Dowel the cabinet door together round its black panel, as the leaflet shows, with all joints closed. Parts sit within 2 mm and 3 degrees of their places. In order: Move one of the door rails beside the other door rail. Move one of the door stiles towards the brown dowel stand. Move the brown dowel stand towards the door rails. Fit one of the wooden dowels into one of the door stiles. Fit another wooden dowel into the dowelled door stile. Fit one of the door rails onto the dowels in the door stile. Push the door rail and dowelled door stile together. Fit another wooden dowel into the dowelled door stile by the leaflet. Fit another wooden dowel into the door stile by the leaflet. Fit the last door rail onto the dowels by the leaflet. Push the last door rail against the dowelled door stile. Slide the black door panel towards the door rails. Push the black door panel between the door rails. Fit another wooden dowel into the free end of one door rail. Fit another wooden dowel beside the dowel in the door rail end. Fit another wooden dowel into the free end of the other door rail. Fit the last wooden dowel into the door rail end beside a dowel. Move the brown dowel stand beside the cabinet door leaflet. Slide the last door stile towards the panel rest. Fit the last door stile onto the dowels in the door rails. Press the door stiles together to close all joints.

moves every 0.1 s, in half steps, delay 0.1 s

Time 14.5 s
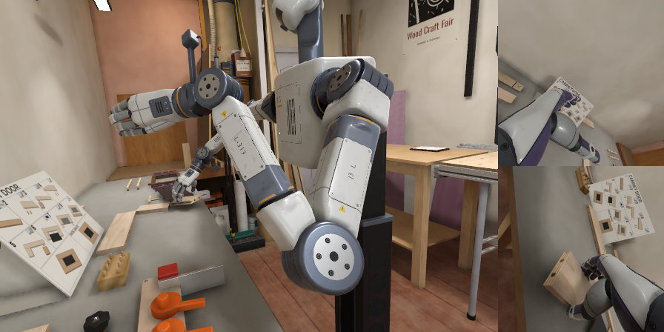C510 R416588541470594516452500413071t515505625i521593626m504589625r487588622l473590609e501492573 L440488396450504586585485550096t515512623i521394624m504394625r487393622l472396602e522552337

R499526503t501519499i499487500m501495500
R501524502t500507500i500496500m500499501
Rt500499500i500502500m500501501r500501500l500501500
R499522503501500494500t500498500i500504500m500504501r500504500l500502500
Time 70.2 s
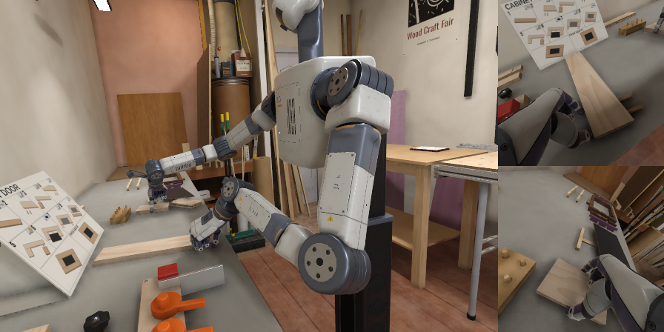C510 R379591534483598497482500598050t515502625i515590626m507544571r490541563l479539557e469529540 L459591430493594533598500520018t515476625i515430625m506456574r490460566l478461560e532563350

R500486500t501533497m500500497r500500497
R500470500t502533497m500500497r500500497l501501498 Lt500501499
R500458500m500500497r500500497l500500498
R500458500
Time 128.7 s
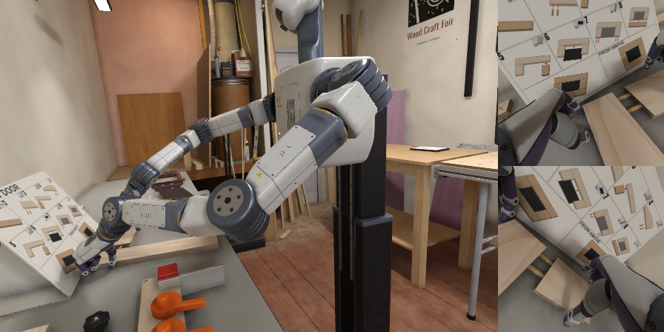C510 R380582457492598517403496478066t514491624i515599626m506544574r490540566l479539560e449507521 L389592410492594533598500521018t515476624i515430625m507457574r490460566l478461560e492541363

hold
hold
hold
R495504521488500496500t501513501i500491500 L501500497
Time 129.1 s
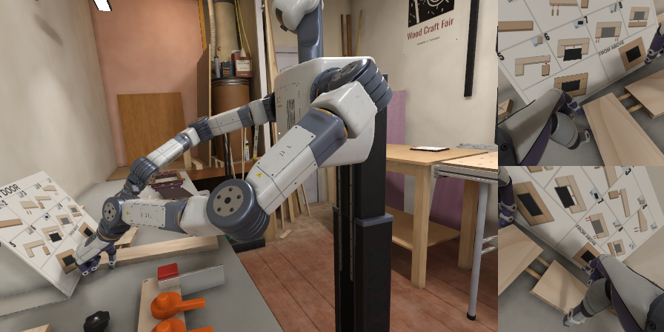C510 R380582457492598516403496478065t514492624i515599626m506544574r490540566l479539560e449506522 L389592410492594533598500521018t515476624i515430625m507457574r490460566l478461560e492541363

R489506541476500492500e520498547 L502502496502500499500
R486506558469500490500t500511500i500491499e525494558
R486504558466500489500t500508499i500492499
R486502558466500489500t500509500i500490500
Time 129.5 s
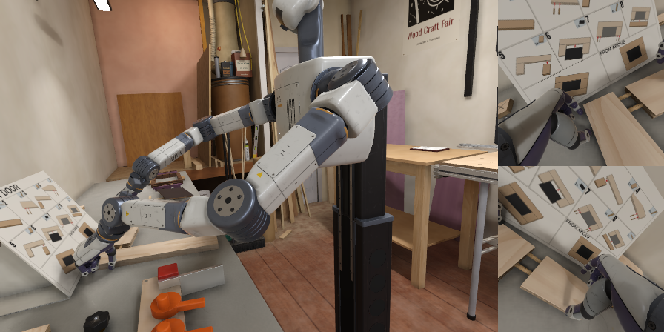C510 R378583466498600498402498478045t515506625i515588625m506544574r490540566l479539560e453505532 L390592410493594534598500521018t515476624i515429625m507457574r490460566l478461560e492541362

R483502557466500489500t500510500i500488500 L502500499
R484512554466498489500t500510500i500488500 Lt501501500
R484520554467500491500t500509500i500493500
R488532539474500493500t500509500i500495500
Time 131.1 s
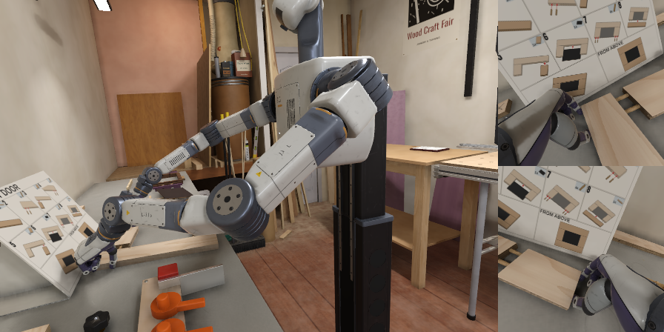C510 R375591476507594468402500479018t513524624i514571625m506543574r490540566l478539560e458511537 L389592411493594533598500522019t514477624i514430625m507457574r490460566l478461560e492541364

R513502477499500498500t503498500 L501500523501502502500
R517502474497502499500 L501502531501504502500t502497500i501502500
R519502471t504497501 L502502535t502493499i502507499m500500498r500499498l501500498
R520502469t505497501i502497500 L502502539503506501500t503490498i502510498m500500497r500500497
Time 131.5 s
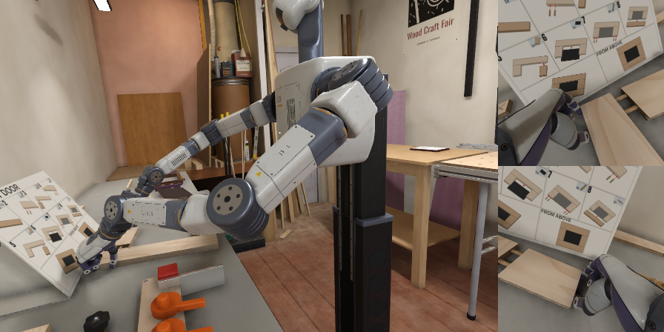C510 R377591475505595468402499482018t512525624i514573626m506543574r490540566l478539560e458510538 L390592412493595532598500522018t513475624i514429625m507457573r490460566l479461559e491541365

R518502466t506496501i502496499 L502502542m500500497r500500497l501499497
R516502463496496498500t507496501i502495499 L502500542t503494499m500500497r500500497
R515502461496496498500 L503500544t503498500i502508499m500500497r500500497l501500498
R515502461t506498501i502497500 Lt503500501i502507500m500500497r500500497l500500498
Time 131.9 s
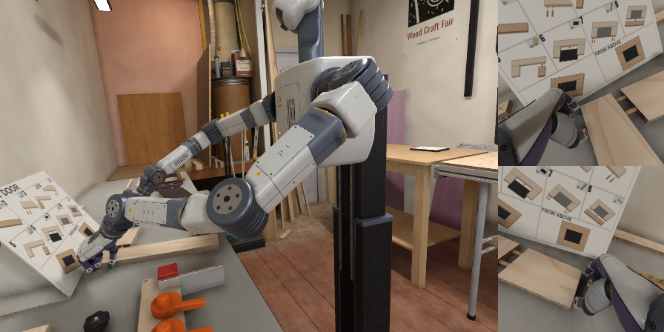C510 R378592475505595469401500483019t512525624i514573625m506543574r490540566l478539560e459510539 L390592413493595531597500522011t512469623i514429625m507457569r490460562l479460556e491541365

Rt505504500i502493499m500500499r500500499l501500499 L502500542t503502501i501505500m500500497r500500497l500500498
Rt504508498i502489498m500500497r500500497l501500497 Lt503503501i501505500m500499498r500499498
Rt504509498i502487498 Lt503504501i501504500m500499500r500499500
Rt504507499i502488498m500500497r500500497l501500497 Lt503505501i501503500m500500502r500499502l500500501
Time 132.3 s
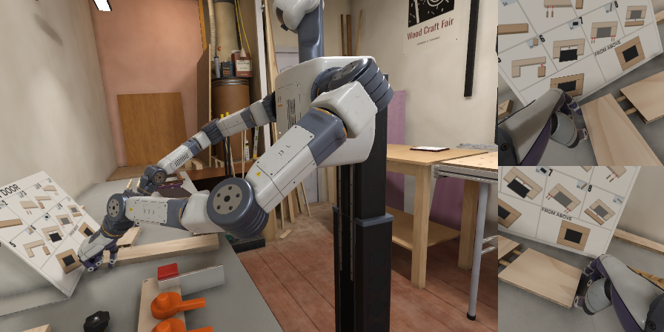C510 R378592475505595469401500484014t511529623i514574625m506543572r490540563l479539557e459510539 L390592413492595530597501523013t512470623i514429625m507456567r490459559l479460554e491541365

R513502458t504504500m500500497r500500497l501500498 L503502544i501502500m500500503r500500503l500500502
R515502451t504501500i502489498m500500497l501500498 L506502549m500500504l500500503
R516502446t504499500i502491499m500500497r500500497l500500498 L507502553t503504501r500500502
R516502438t504498501i502492500m500500497 L505502557r499500502
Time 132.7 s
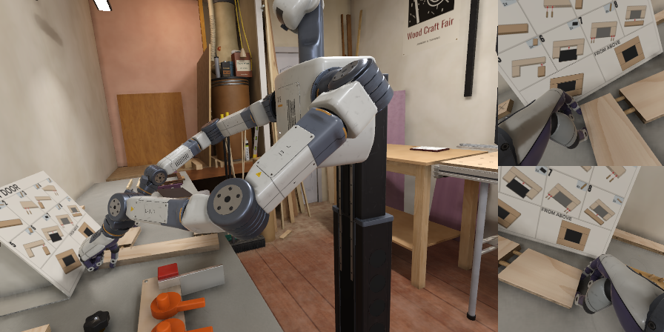C510 R378592475505595470401500485013t511531623i514574625m506543568r490540560l479539555e459510539 L390592413492595530597501523015t511471623i514427625m507456571r491459562l479460557e492541366

R517502436t504497501i502493499r500501499l500501499 L501502559m499500502l500500501
R517502433r500502500 L501502562
Rt505496501i502494499m500500501l500501501 L501502562510512501500r500500501
R517502436m500500502r500501502l500500502
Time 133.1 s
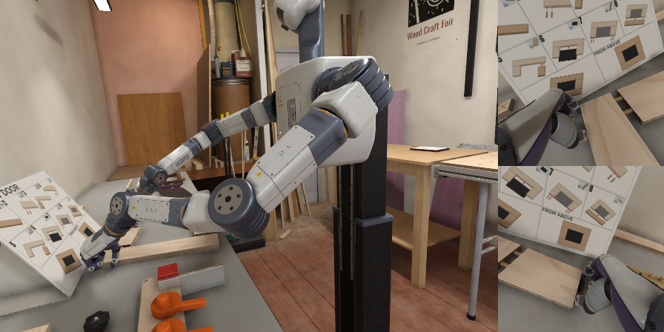C510 R379592474504595471401500486013t510531623i514574625m506543567r490541560l479540554e458510538 L390592414492595529597501525015t510472623i513426625m506456572r490459564l478460558e492541366

Rt505498501i502491500
R515502437t505500500i502489499m500501500r499500500l501500500 Lt505503501i502506500
Rt505501500m500501498r500500498l500501498 Li502507500m500500499r500500499
R515502439t505500501m500500498l500500498 L500502560
R513502448t505497501i502492499m500500501r500499500l501500500e490498485 L500502550t505504501i502505500m501500500
R510502462t505493502i502496500m500499505r500500503l501498503e489496488 L501502538t505506501i502503500m500500502r500500501l501501501
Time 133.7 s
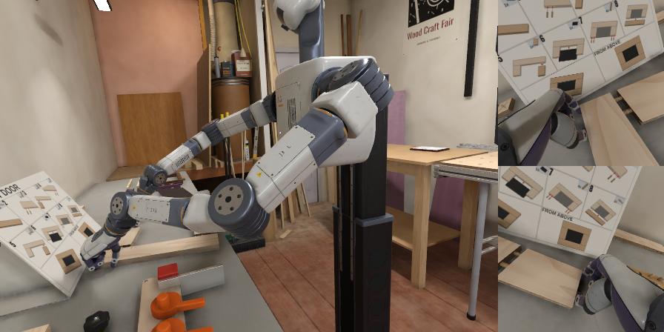C510 R379591474504595471401500487013t510531623i514574625m506544566r490541559l478541554e458510538 L390592414492595529597501525015t510472623i513426626m506456571r490459564l478460558e492541366

R507502474t505490502i502499500m500499507r500500504 L501502523t505508501i502501500r500500502l500500501
R504502488t505490501m500500506r500500504l500498503 L501502512t505508501m499500502l500500501
R503502501t505491501m500500502l500500502 L502502499t506508501l500500501
R500502514t505492501m500501501r500500502l500500502 L504502488m500500501
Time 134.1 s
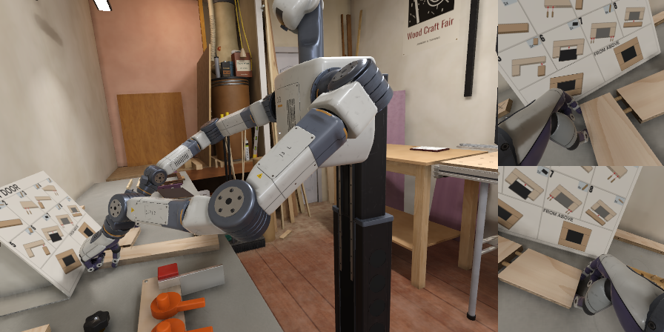C510 R378592474506595468401500483020t512524624i514573625m507543573r490541564l479538557e458509539 L391592413493594532598500521020t512476624i514426625m506457573r490459565l478461559e492542364

R499500520t505494501r500500502 L507502481t505506501i502502500e504496478
R497496521l500500501 L507496481
R497478514t499500500r500499501 L504478485t500501501i500501500
R498460511t498503500 L502458492t498498500i499500500
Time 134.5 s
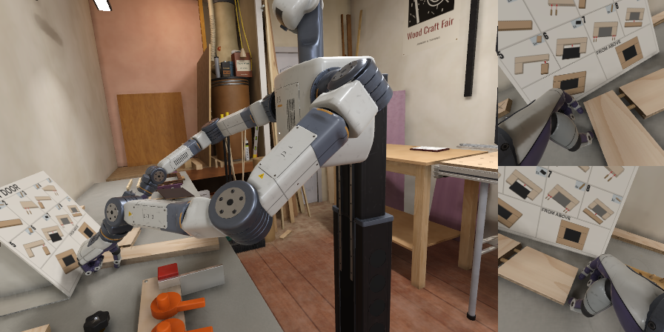C510 R378591478507594467402500481027t517517625i516573625m507544574r490541566l479539559e460509541 L392591410493594534598500519026t517483625i516427626m506457574r490459566l478461560e493541360

R499456506 L500456493t498497500
R501464504 L502466496
R501482502 L502482496
hold
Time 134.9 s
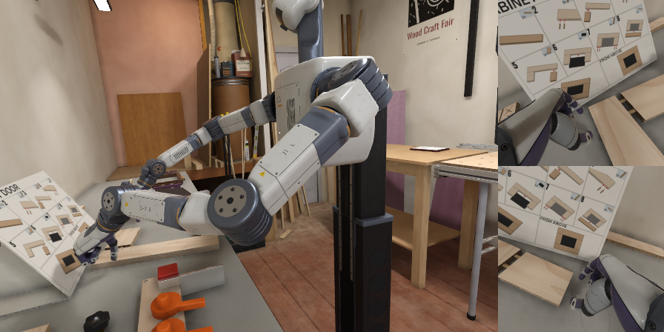C510 R378583479506594467402500481024t516520625i516573625m507544574r490540566l479539559e461505543 L392583409493594534598500519023t516480625i515427626m506457574r490459566l478461560e493539357

hold
hold
R500500500t499499500i499504500m500500501
Rt499486501i500518499m499504512r500500506l500500502
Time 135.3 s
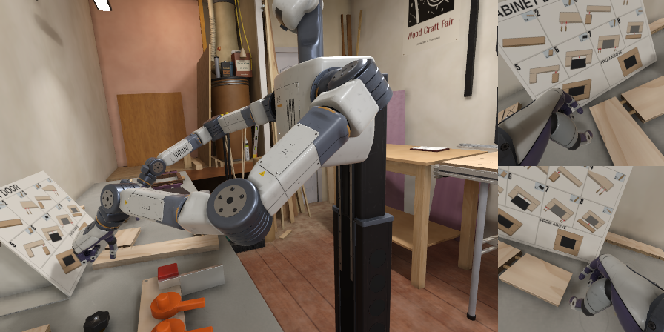C510 R378583479507594467402500481024t515520625i515574625m507544574r490540566l479539559e461505543 L392583408493594534598500519023t516480625i515427626m506457574r490459566l478461560e493539357

Rt499465497i502538493m497527535r498508526l501500515
Rt500452486i505545485m497564538r495543547l497521541
Rt500460482i506537483m499578520r497579536l490561539
Rt498477485m500556501r499581510l489584507
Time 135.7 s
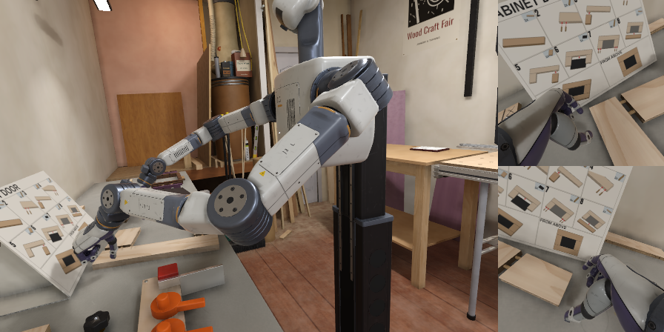C510 R378583479507594467402500481096t515473615i519621613m503601617r487579615l475559601e461506543 L392583408493594534598500519023t516480625i515427626m506457574r490459566l478461560e493539357

Rt500491492i502509494m501525494l491563485
Rt501496496m500510495r501518491l499526484
Rr500505496l502506493
R502492513499500503500l502503497
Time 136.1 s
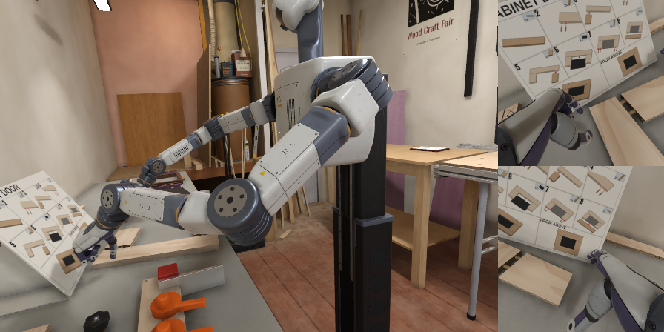C510 R378583479507594467402500481096t515464606i521630607m504629609r487630605l469621587e461506543 L392583408493594534598500519023t516480625i515427626m506457574r490459566l478461560e493539357

R507480539497498507500
R514466568492498510500
R520460588490496514500l500501498
R523460598491494516500
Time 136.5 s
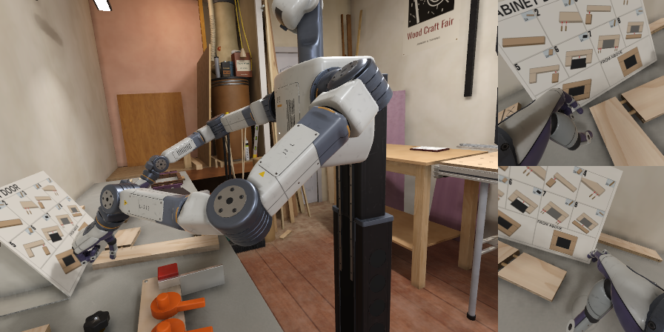C510 R380578488502593464402494480096t515463606i521630607m504630608r487631604l469624585e469503553 L392583408493594534598500519023t516480625i515427626m506457574r490459566l478461560e493539357

R523466605496494515500
R523480605499494513500
R522490608501492512500
R523498610505490511500
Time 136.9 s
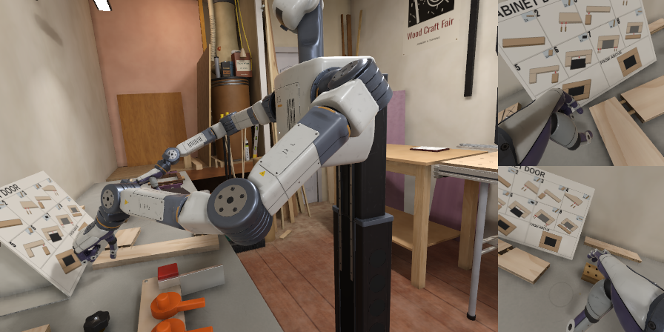C510 R385572512493592462405483475096t515463606i521630607m504630608r487631604l470623586e482503563 L392583408493594534598500519023t516480625i515427626m506457574r490459566l478461560e493539357

R522500608509490510500
R523500610513490508500
R523502605514490507500
R523508605516488506500
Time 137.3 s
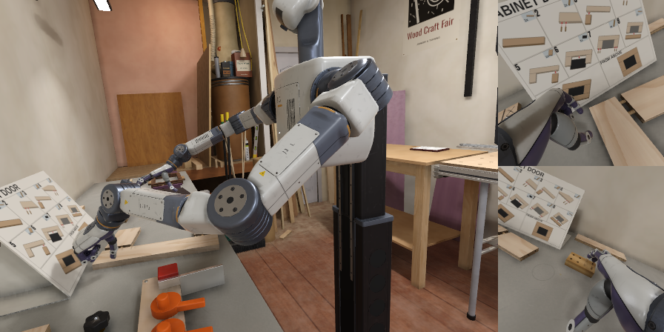C510 R389572532490594467407479468096t515463606i521630607m504630608r487631604l470623586e490501568 L392583408493594534598500519023t516480625i515427626m506457574r490459566l478461560e493539357

R522518604518488505500
R522530601521486503500e504496502
R523540598523486502500
R519542593523488502500
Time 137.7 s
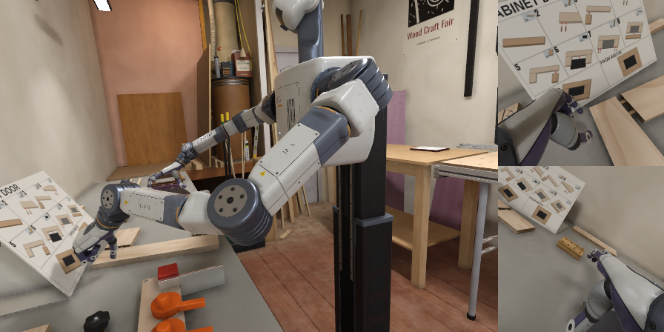C510 R394577556489598481412482456096t515463606i521630607m504630608r487631604l470623586e492500569 L392583408493594534598500519023t516480625i515427626m506457574r490459566l478461560e493540357

R520546583522488500500
R516538566517490500500
R510526547513494501500
R505512525507496500500
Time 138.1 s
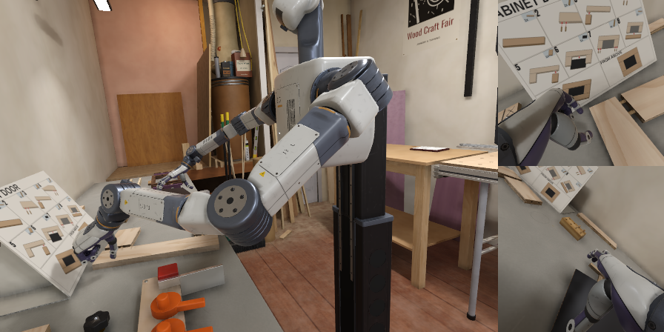C510 R397585570490599491415487449096t515463606i521630607m504630608r487631604l470623586e490504568 L392583408493594534598500519023t516480625i515427626m506457574r490459566l478461560e493540357

hold
R501500502
hold
hold
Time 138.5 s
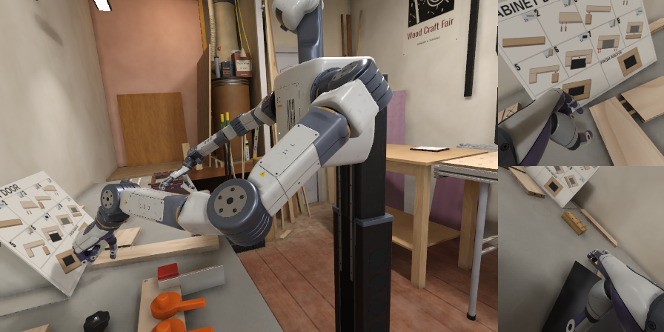C510 R398586572490599493416488447096t515463606i521630607m504630608r487631604l470623586e490505567 L392583408493594534598500519023t516480625i515427626m506457574r490459566l478461560e493540357

hold
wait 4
R498518501
R498534501501500502500
R499538498e495532489
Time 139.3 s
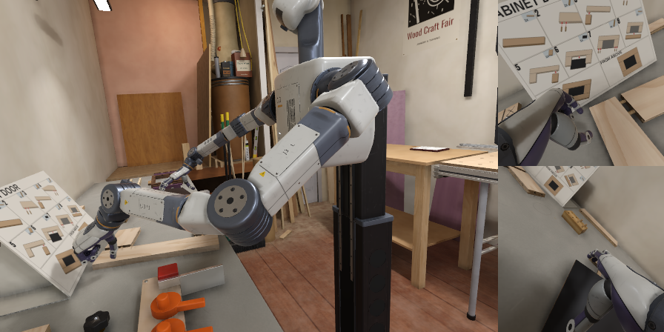C510 R398590572490599494416488447096t515463606i521630607m504630608r487631604l470623586e489507566 L392583408493594534598500519023t516480625i515427626m506457574r490459566l478461560e493540357

R500528500e500528493
R503524501e500524493
R500518500 L500500500
R500512500
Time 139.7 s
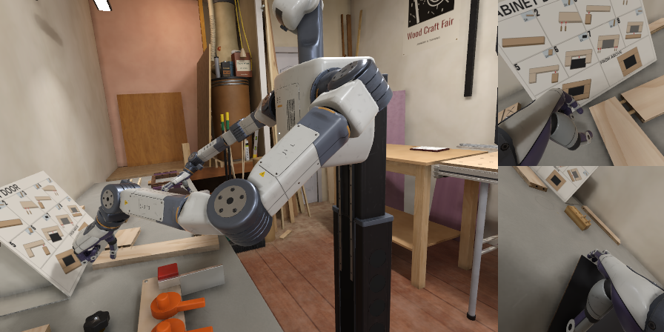C510 R398594572490599494416488447096t515463606i521630607m504630608r487631604l470623586e488512565 L392583408493594534598500519023t516480625i515427626m506457574r490459566l478461560e493539357

hold
hold
Ri500495505m500495505r500495504l501498503
hold
Ri500499500m500498502r500496504
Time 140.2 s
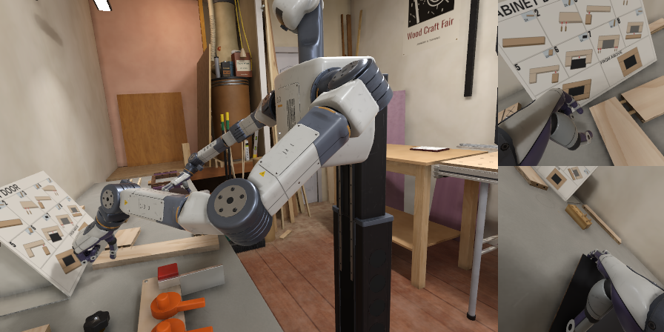C510 R398594572490599494416488447096t515463606i521628609m504628611r487628607l471621588e488512565 L392583408493594534598500519023t516480625i515427626m506457574r490459566l478461560e493539357

Rt500504503i500498500m500500498r501500500l500499501
Rt500507505i500497501m500500499r500499501
hold
Rt499505504r500498501
hold
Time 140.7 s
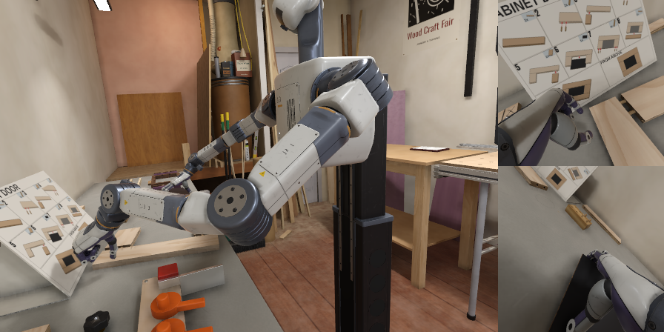C510 R398594572490599494416489447096t515464607i521628608m504629610r487628607l471620589e488512565 L392583408493594534598500519023t516480625i515427626m506457574r490459566l478461560e493539357

Rt500503503m500498501
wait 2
R516504484
R533506470500500500500
R544506461501498497500e540474526
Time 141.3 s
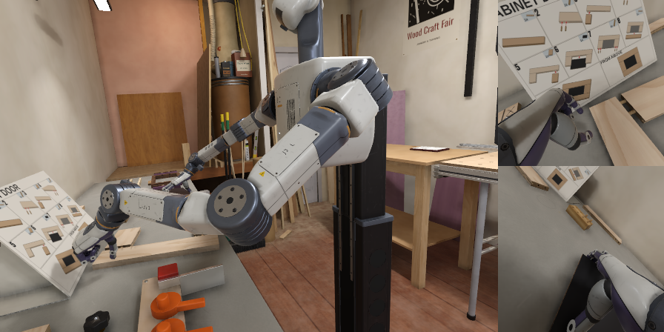C510 R401594570490599495416489447096t514464607i521628608m504629610r487628607l471620589e491509567 L392583408493594534598500519023t516480625i515427626m506457574r490459566l478461560e493539357

R543506457501494497500t502502502e538480520
R541508453501488497500e524480515
R539508454501484497500
R538508453502480496500
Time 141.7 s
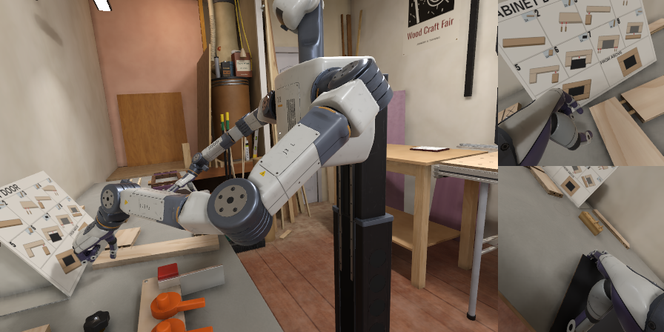C510 R409595561493600496420492441096t515464607i521628608m504629610r487628607l471620589e497504571 L392583408493594534598500519023t516480625i515427626m506457574r490459566l478461560e493539357

R539510450501478494500
R539512450503478493500
R534512450504476495500t500502501
R529512457502478496500
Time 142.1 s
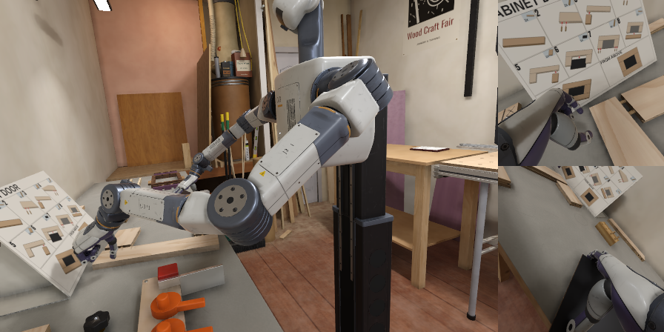C510 R417596551498600499431498428096t515464606i521628608m504628610r487628607l471620589e498501571 L392583408493594534598500519023t516480625i515427626m506457574r490459566l478461560e493539357

R523510465501482497500
R513508479
hold
Rt503502502i500499501r499498502
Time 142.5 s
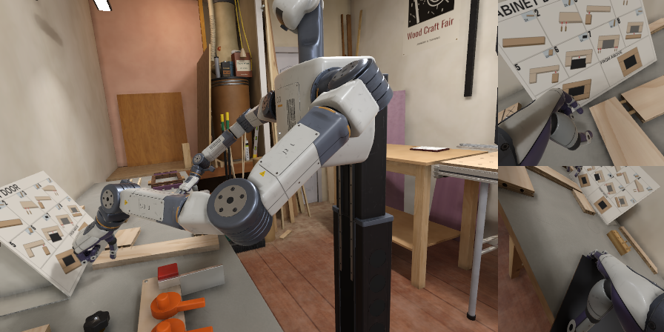C510 R419596548499600500435499424096t514463606i521628609m503628610r487628608l471620589e498501572 L392583408493594534598500519023t516480625i515427626m506457574r490459566l478461560e493539357

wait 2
R512506475499488498500r500497502
R523506456499476498500
R529508442500468500500
R527508440500464500500
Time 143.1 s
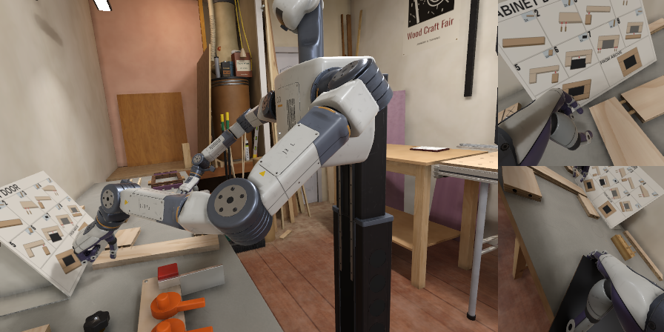C510 R421596542499600500443499418096t516463606i521628609m503628610r486627609l471620589e498501571 L392583408493594534598500519023t516480625i515427626m506457574r490459566l478461560e493539357

R525508437499462498500t499503502m501498501
R522508437499460498500
R519508439499458498500
R515508439499458498500
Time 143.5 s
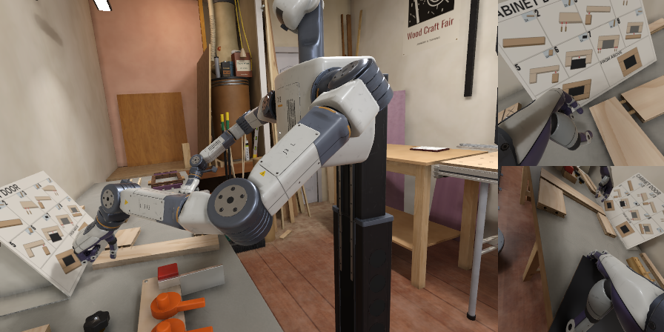C510 R426596529499600499470499405096t516464606i521627609m503628609r487625609l471620589e496504570 L392583408493594534598500519023t516480625i515427626m506457574r490459566l478461560e493539357

R511506442502458499500t500505504i500498501m501500500r501499500
R508506444502458499500r501499500l501499501
R506506448501458497500
R504506452499460498500t499504503m501499501r500501500
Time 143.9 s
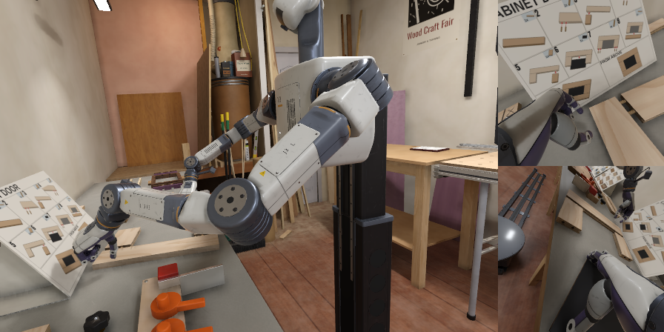C510 R427596519499600500495499400096t516464607i521627609m503628609r487624609l471620590e492511567 L392583408493594534598500519023t516480625i515427626m506457574r490459566l478461560e493539357

R500506457500464500500e469530475
R499506467500470500500t499503502m500499501e474520479
R501506480500482500500t500501501i500499500r500499500
R501504490t500500499i500501499m500501499r500500499l500501499
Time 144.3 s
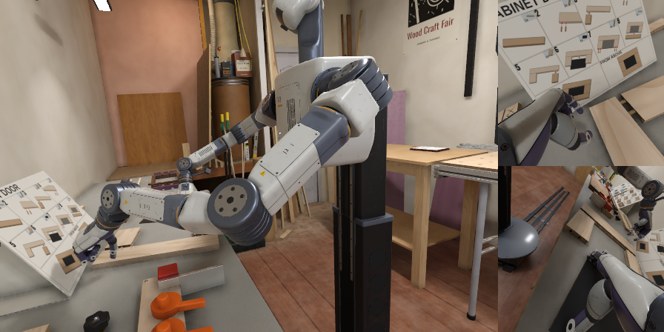C510 R427596512499600499517499401096t516464606i521627609m504628609r487625609l471619590e488515563 L392583408493594534598500519023t516480625i515427626m506457574r490459566l478461560e493539357

R502494496
R502482499501498497500
R500468500
R500460500i500501499r500505496l498505494
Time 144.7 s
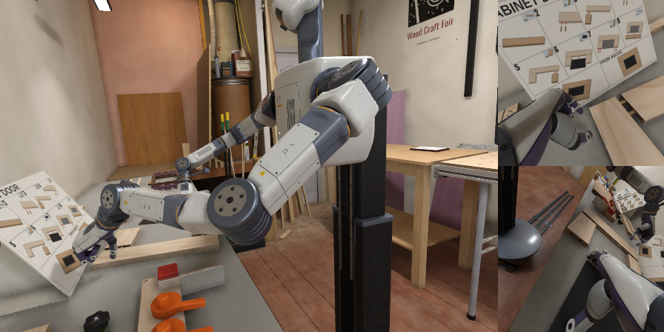C510 R428593511500600499519499402096t516464606i521628608m504629608r487625608l471620589e488514564 L392583408493594534598500519023t516480625i515427626m506457574r490459566l478461560e493539357

R500452500t499500500m500501500
R500450500
R500458500i500501500
R500474500
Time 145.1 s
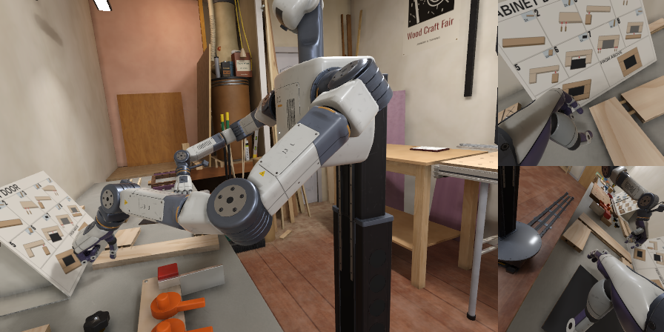C510 R428584511500600499519499402096t515464606i521629607m504630608r487630605l469625584e489509566 L392583408493594534598500519023t516480625i515427626m506457574r490459566l478461560e493539357

R500488500r500501500
hold
hold
hold
L514482517
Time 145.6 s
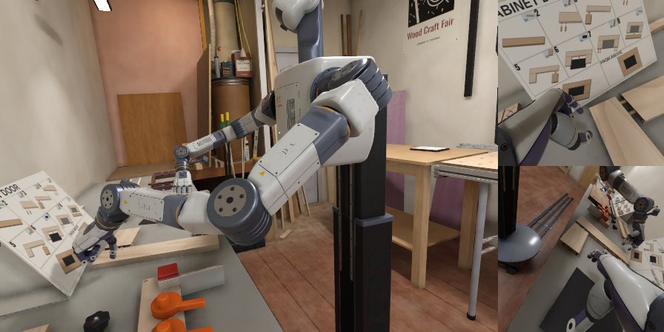C510 R428582511500600499519499402096t515464606i521630607m504630608r487631605l469625584e489509566 L392583408493594534598500519023t516480625i515427626m506457574r490459566l478461560e493539357

L526462535
L534450547
L536450546
L528460539
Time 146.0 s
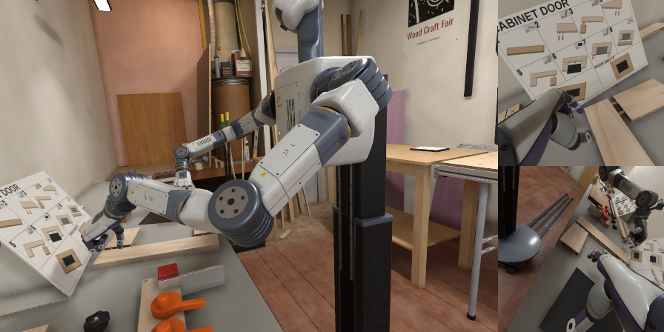C510 R428582511500600499519499402096t515464606i521630607m504630608r487631605l469625584e489509566 L397575415493594534598500519023t516480625i515427626m506457574r490459566l478461560e494540357

L520474525
L509488513
L503496505
hold
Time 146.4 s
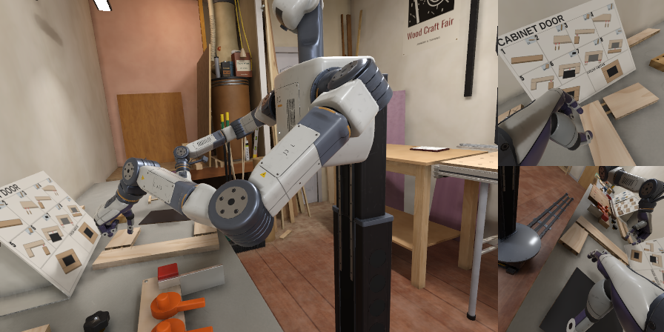C510 R428582511500600499519499402096t515464606i521630607m504630608r487631605l469625584e489509566 L401571420493594534598500519023t516480625i515427626m506457574r490459566l478461560e494540358

hold
Li500499500
Lt499503500i499495501
Lt499513501i499484501
Lt500524500i500478500
Lt500527498i500474497
